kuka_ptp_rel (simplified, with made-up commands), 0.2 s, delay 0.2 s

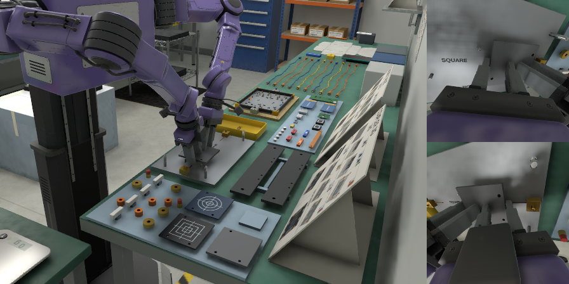R joints 95 -6 54 101 -86 -41 110, 299 142 47, -5 32 -95, 15 -93 -33, 33. L joints 98 80 38 138 -105 -49 -96, 289 212 48, 6 -33 -94, 15 -93 33, 33. Torso joints 822. Base. Camera 931 -688 597, -50 75 -44, 82 58 4

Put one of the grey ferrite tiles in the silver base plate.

R: PTP_REL {A1 0.02, A2 0.16, A3 -0.03, A4 0.15, A5 -0.12, A6 0.02, A7 0.02}
R: GRIP(29.9)
L: PTP_REL {A1 0.01, A2 0.04, A3 -0.01, A4 0.05, A5 -0.05, A6 -0.03, A7 0.04}
L: GRIP(30.4)
